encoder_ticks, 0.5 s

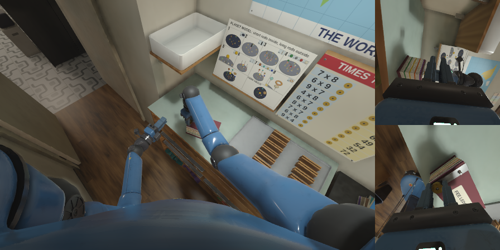R joints -26 35 63 0 -98 161, 580 32 117, 0 0 -100, 71 -70 0, 26. L joints 14 -7 85 -77 45 -18, 556 177 140, 87 -49 0, 0 1 100, 13. Torso joints 746. Base. Camera 98 5 857, 52 4 -85, 8 -100 0
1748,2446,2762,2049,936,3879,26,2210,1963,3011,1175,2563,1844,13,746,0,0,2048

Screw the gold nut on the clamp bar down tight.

1748,2447,2759,2049,938,3950,41,2210,1963,3012,1175,2563,1844,13,746,0,0,2048
